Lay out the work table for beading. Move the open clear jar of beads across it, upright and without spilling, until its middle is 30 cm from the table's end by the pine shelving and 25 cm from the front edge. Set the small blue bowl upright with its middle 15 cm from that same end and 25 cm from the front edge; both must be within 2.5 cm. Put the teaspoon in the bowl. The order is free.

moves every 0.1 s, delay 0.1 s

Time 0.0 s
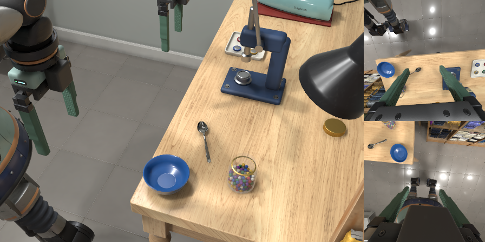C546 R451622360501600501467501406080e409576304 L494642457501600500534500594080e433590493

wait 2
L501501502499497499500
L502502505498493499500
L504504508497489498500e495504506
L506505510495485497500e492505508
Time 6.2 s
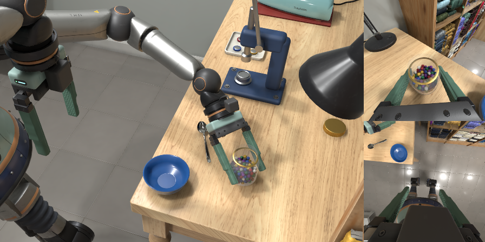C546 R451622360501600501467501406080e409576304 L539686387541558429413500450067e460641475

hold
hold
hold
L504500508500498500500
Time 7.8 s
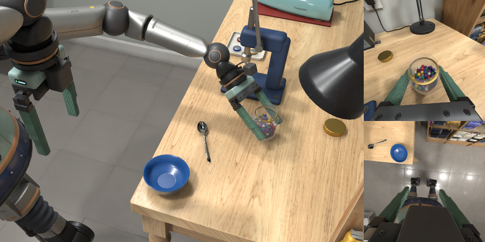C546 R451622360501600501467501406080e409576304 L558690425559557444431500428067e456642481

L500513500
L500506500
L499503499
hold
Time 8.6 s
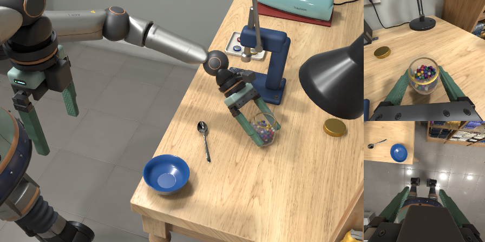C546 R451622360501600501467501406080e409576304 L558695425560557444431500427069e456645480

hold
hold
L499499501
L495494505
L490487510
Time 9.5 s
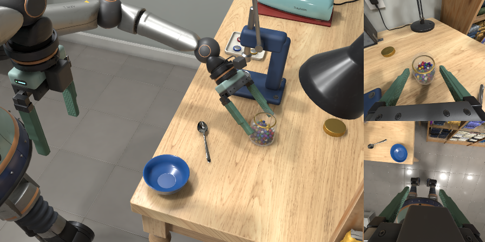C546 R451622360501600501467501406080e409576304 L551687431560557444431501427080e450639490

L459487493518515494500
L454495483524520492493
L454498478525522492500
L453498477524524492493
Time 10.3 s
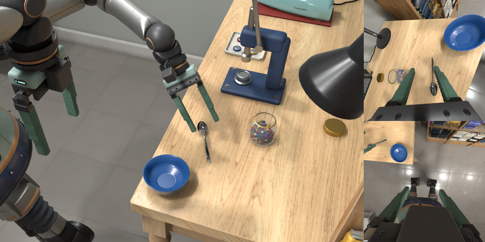C546 R451622360501600501467501406080e409576304 L512680419545578457412546492048e440630499

L453498478520528496500e512497492
L452499478519528498493e516500488
L456500480517528498500e518499485
L460503482515525499500e518502485
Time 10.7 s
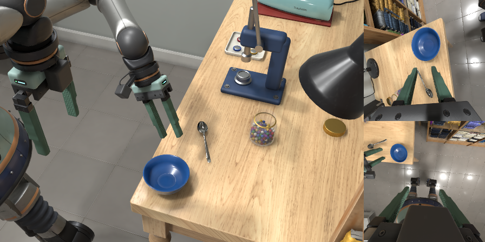C546 R451622360501600501467501406080e409576304 L492679410534588466422546543034e445628496

L476509489509515500500e512504490
L491514496503506501500e504505496
L498510499e500501501
hold
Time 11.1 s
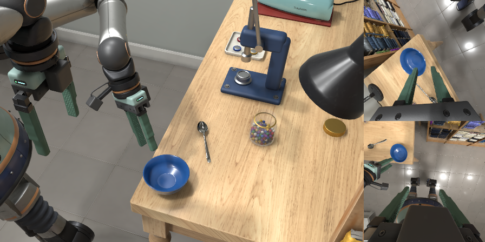C546 R451622360501600501467501406080e409576304 L480682405527592472437539567034e450630491

L501500500
hold
hold
hold
L502509498
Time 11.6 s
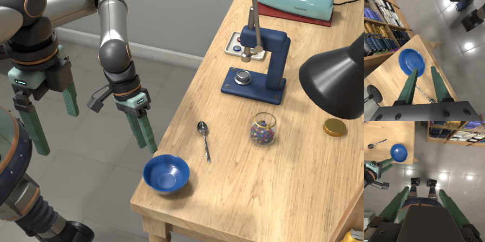C546 R451622360501600501467501406080e409576304 L481683405527592472437539567034e450629491

L504518496
L506523494
L506523493
L505521494
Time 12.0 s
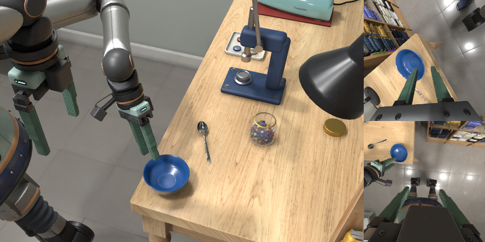C546 R451622360501600501467501406080e409576304 L482690403527592472436539567034e451632489

L505516495
L503509497
hold
hold
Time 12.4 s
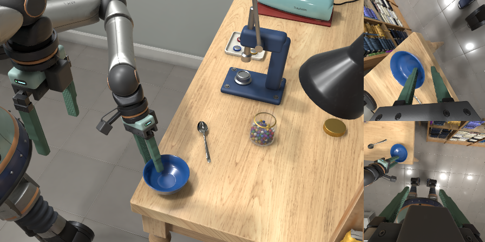C546 R451622360501600501467501406080e409576304 L484697401526592472436539567034e453635487

L500500500500500499466
hold
hold
hold
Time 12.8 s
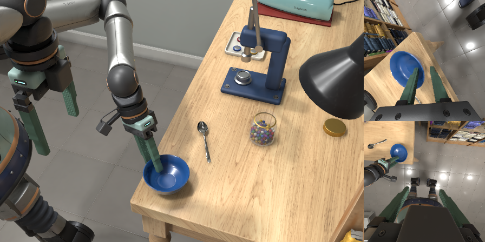C546 R451622360501600501467501406080e409576304 L484697401527592472437539567024e453635487

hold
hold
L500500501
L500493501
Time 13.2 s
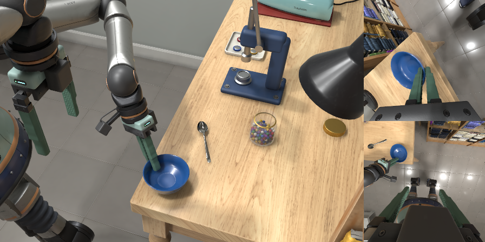C546 R451622360501600501467501406080e409576304 L484697401528592471437540567007e453635487

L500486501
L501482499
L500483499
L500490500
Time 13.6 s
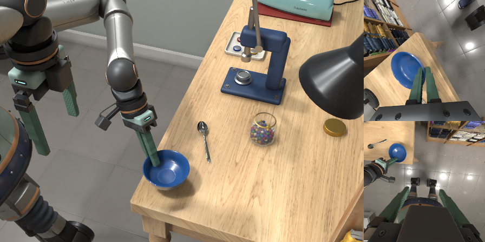C546 R451622360501600501467501406080e409576304 L484692401527592472437539567008e453633487

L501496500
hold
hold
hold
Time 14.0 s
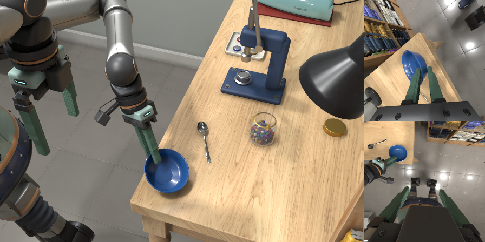C546 R451622360501600501467501406080e409576304 L484689401527592472437539567017e453633487

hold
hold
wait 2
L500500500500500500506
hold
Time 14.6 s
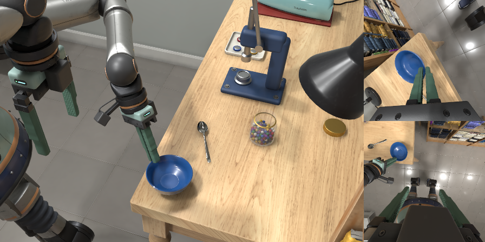C546 R451622360501600501467501406080e409576304 L484689401527592472437539567006e453633487

hold
hold
hold
hold
hold
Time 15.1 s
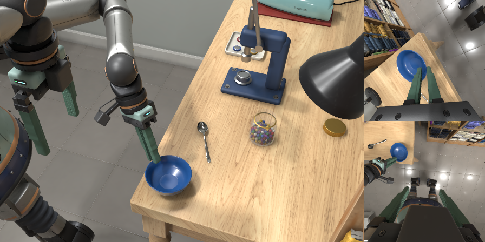C546 R451622360501600501467501406080e409576304 L484689401527592472437539567016e453633487

hold
L500500500500500500503
L499503501
L498508503500500500505
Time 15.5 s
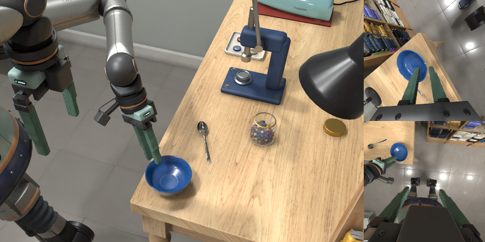C546 R451622360501600501467501406080e409576304 L484689401527592472437539567024e453633487

L497511505
L496512505500500500503
L496512505
L496511505
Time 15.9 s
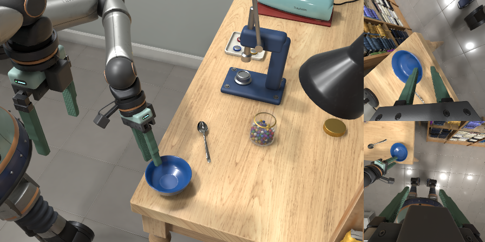C546 R451622360501600501467501406080e409576304 L483693403527592472437539567032e451634489

L497508504
hold
hold
L501500499
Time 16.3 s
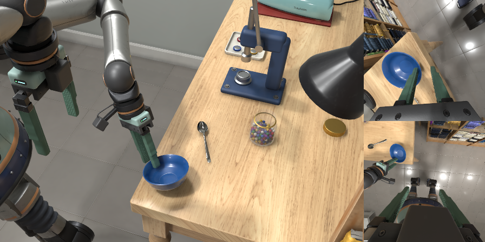C546 R451622360501600501467501406080e409576304 L482697404527592472437539567032e450635490

L504499495
L508498491
L509500490
L508503492
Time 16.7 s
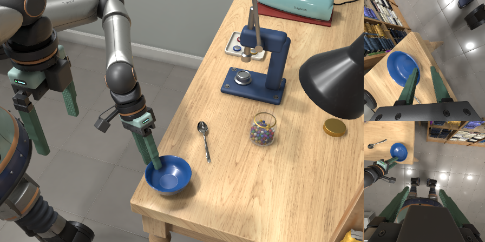C546 R451622360501600501467501406080e409576304 L484696402527592472437539567032e452635488

L504503495
L501501498
hold
hold
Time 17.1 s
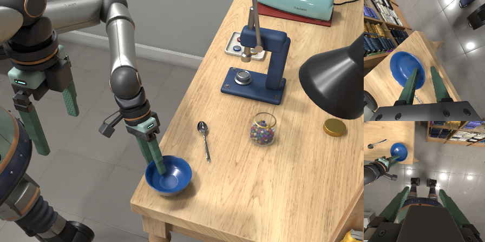C546 R451622360501600501467501406080e409576304 L486697400527592472437539567032e454636486

L499499501
L498498502500500500468
hold
hold
hold
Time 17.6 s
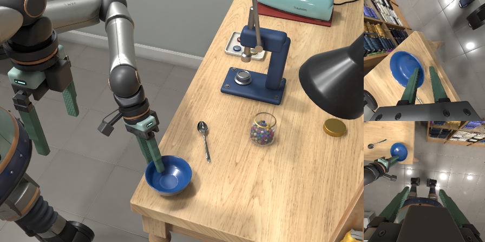C546 R451622360501600501467501406080e409576304 L485697400527592472437539567022e453636486

hold
hold
L500500500
L500493500
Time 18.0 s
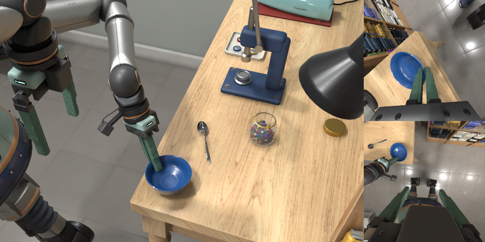C546 R451622360501600501467501406080e409576304 L485696400527592472437539567006e453636486

L500486500
L500482499499500500500e501490500
L500483500
L501489500
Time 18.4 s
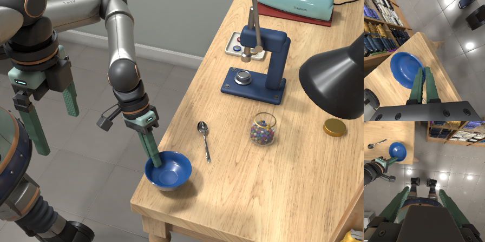C546 R451622360501600501467501406080e409576304 L485692400527592472437539567006e454633486

hold
hold
L500500500
L501500500
L509500500
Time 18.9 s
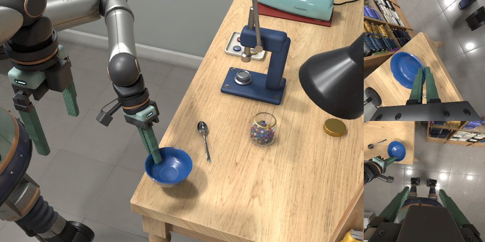C546 R451622360501600501467501406080e409576304 L485689400527592472437539567006e454632487

L520500500
L532499500
L542499500
L548499501
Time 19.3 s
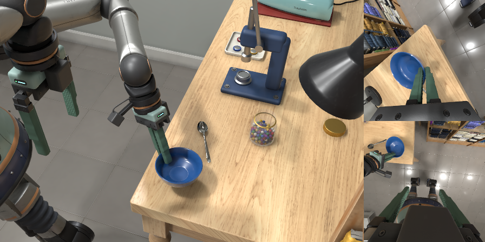C546 R451622360501600501467501406080e409576304 L493689400526592472436539567006e455633485

L548499501
L549499501
L549499500e513498479
L548499500
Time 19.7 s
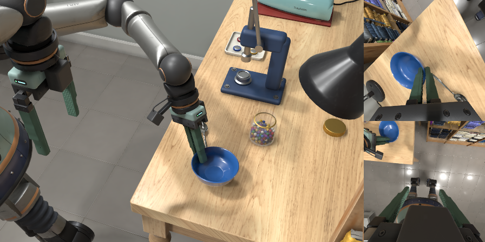C546 R451622360501600501467501406080e409576304 L515689401526592472436539567006e460634477

L544501501
L530510501
L515519501
L505519501
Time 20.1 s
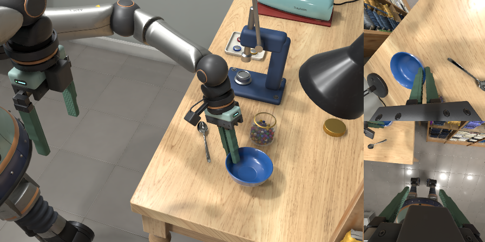C546 R451622360501600501467501406080e409576304 L533691401526592472436539567006e466634467

L501513501
L500507500
hold
hold
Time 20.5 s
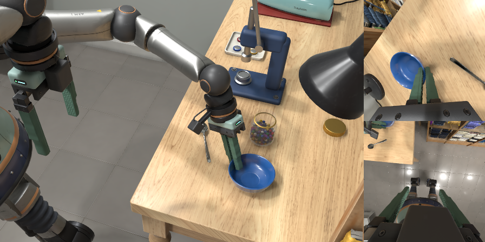C546 R451622360501600501467501406080e409576304 L534696401527592471437540567006e466637466

hold
L499503500500500501524
hold
hold
hold
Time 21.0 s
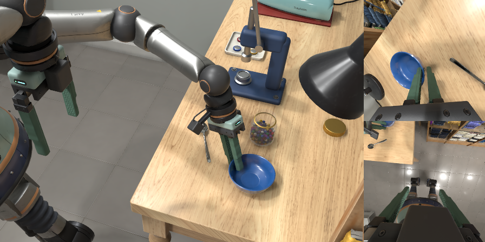C546 R451622360501600501467501406080e409576304 L534697401527592471437539567016e465637466

hold
hold
L499496501
L497489503
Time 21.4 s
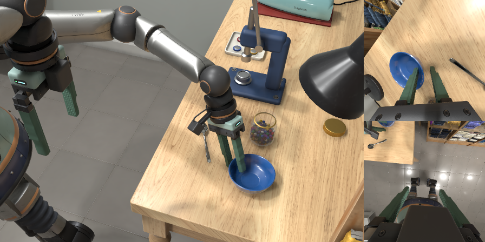C546 R451622360501600501467501406080e409576304 L534697401527592471437539567030e466637466

L494479507500499500500
L491472511499497502500
L488474513497491506500
L486481514495483511500e495489513
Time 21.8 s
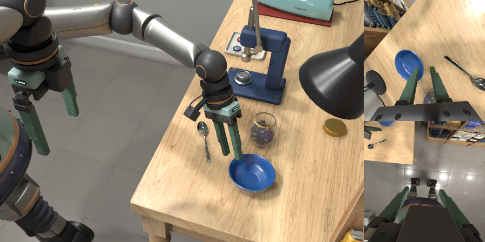C546 R451622360501600501467501406080e409576304 L531687405526592471433539564030e464634470

L485490514493477515500
L485495513493474516500
L485497513494473517500
L485497514494473518500
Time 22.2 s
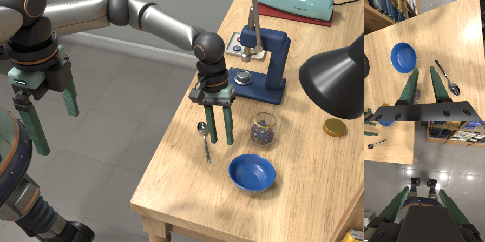C546 R451622360501600501467501406080e409576304 L524683411516594469409526532030e462631476

L486499513495474517497
L487501513496475516500
L490506509498482512500
L496512505499491506500
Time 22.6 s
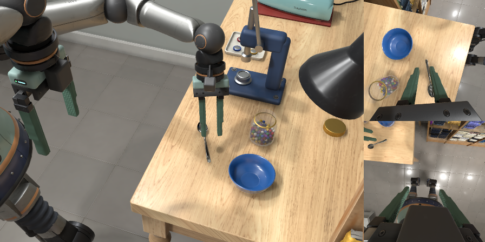C546 R451622360501600501467501406080e409576304 L518683416505594466400503493027e459631480

L499512501
L500506500
hold
hold
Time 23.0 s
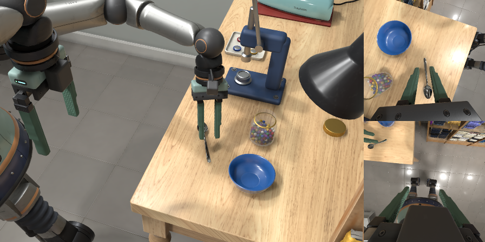C546 R451622360501600501467501406080e409576304 L518687417504594466401500489027e459633480

hold
L500506498
L499513497
L499520496
L499522496e501505497
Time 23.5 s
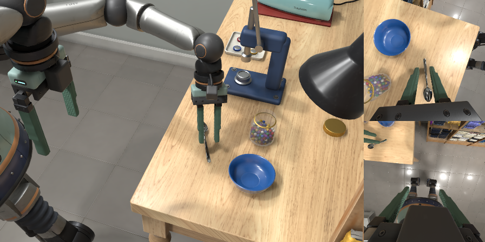C546 R451622360501600501467501406080e409576304 L517690416504594466401500489027e459634480

L499518497e501502498
L499513498
L500510499
L500508500
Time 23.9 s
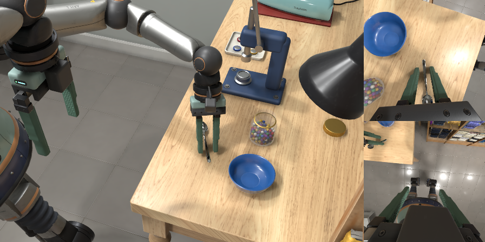C546 R451622360501600501467501406080e409576304 L517698415504594466401500489027e459636479

L500505500
hold
L500500500
hold
L500500500500500500496
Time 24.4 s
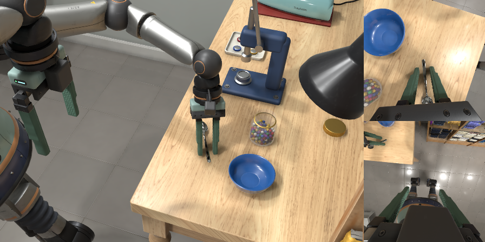C546 R451622360501600501467501406080e409576304 L517699415504594466401500489027e459636479

hold
L500500500500500500496
hold
L500500500500500500496
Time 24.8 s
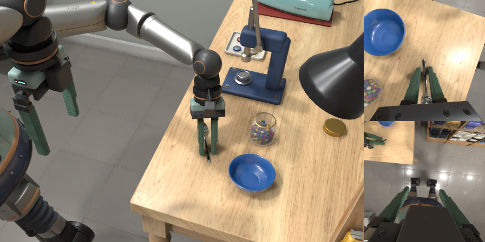C546 R451622360501600501467501406080e409576304 L517699415504594466401500489019e459636479

hold
L500500500500500500496
hold
L500500500500500500497
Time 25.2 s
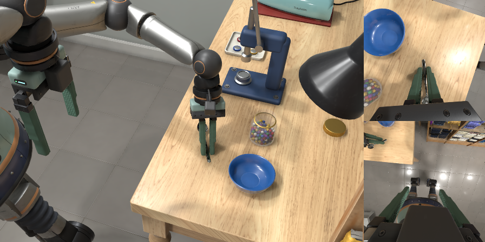C546 R451622360501600501467501406080e409576304 L517699415504594466401500489011e459636479

hold
L500500500500500500497
hold
L500499500
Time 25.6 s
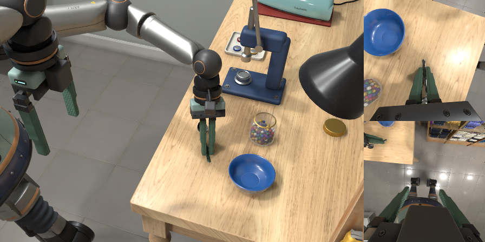C546 R451622360501600501467501406080e409576304 L517699415504594466401500489007e459636479

L500495500
L500489500
L500483500
L500480500
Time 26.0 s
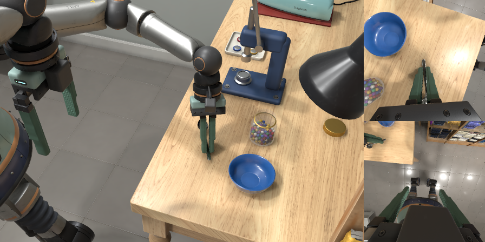C546 R451622360501600501467501406080e409576304 L517696415504594466401500489007e459636479

L500483500
L500488500
L500494500
hold
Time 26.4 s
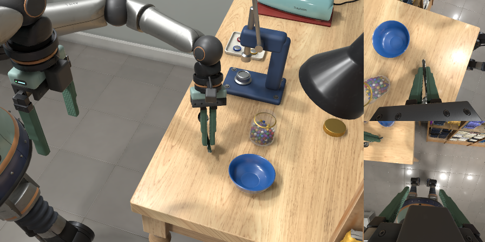C546 R451622360501600501467501406080e409576304 L517690415504594466401500489007e459633480

hold
L506496493498498500500
L513491484496495498500
L522485474493493497500
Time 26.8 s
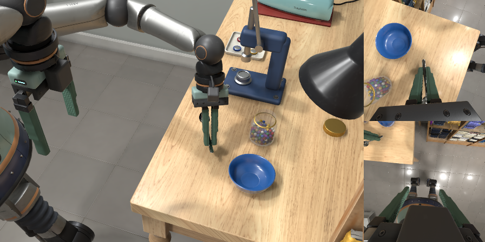C546 R451622360501600501467501406080e409576304 L519688413505593464401500487007e460633479

L529480466490491496500
L533480461488489495500
L535481459487489495500
L536485458487489496500e512501470
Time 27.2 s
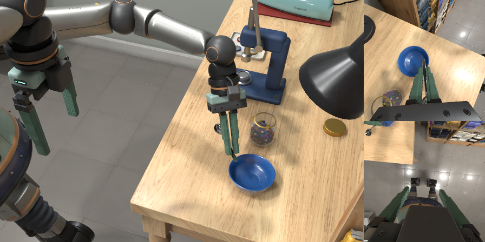C546 R451622360501600501467501406080e409576304 L532680398517586452404503473007e464634471

L536489457486489496500e511503468
L533496461487490496500e509505469
L527505468489492497500
L516517481493495498500
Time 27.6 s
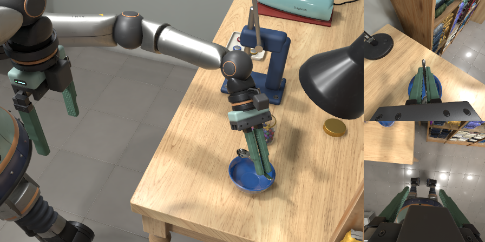C546 R451622360501600501467501406080e409576304 L547676380529574439409501458007e469635457

L506526493497498499500
L502524500
L500517500
L500509500
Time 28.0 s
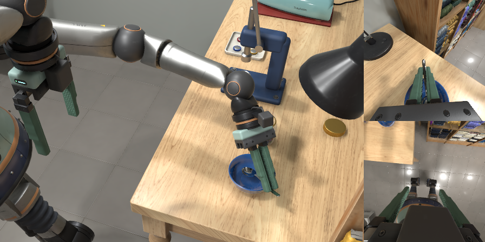C546 R451622360501600501467501406080e409576304 L550686377531571437411500455007e469641451

hold
L500500500
hold
L500500500500500500515
hold
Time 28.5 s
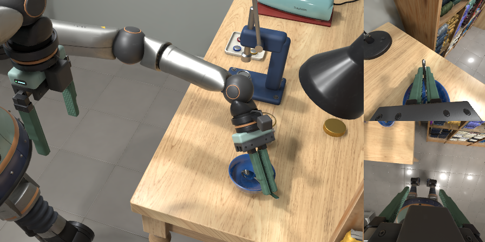C546 R451622360501600501467501406080e409576304 L550687377532571437410500455007e469642450

hold
hold
L499499501
L497494505
